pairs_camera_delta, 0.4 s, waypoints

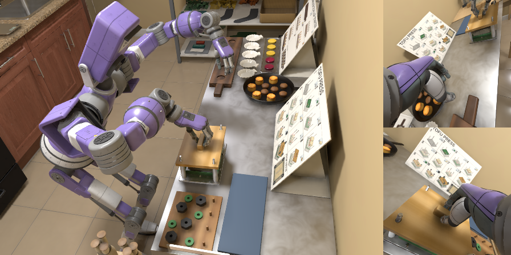R 39 42 1197, 27 76 60, 94 -8 -32, 15, tips 15 28 125, 22 58 125, 4 59 125, -13 60 121. L 143 -261 1488, 11 76 64, -52 -51 69, 42, tips 15 -18 125, 23 -76 125, 6 -75 126, -10 -40 66. Base. Camera 936, -10 -75 -65

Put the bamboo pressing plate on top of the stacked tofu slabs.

R: position x=+0 y=+2 z=+1 rotation rx=+0.5 ry=-0.4 rz=-0.5 grip=+1 thumb thumb_x=+0 thumb_y=-1 thumb_z=+0 index index_x=+0 index_y=+1 index_z=+0 middle middle_x=+0 middle_y=+1 middle_z=+0 ring ring_x=+0 ring_y=+1 ring_z=+0 | L: position x=-1 y=+0 z=-1 rotation rx=+0.2 ry=+0.4 rz=+0.4 grip=+1 thumb thumb_x=+0 thumb_y=+0 thumb_z=+0 index index_x=+0 index_y=+0 index_z=+0 ring ring_x=+0 ring_y=+0 ring_z=-1 | base forward=+0 left=+1 turn_left=+0.0
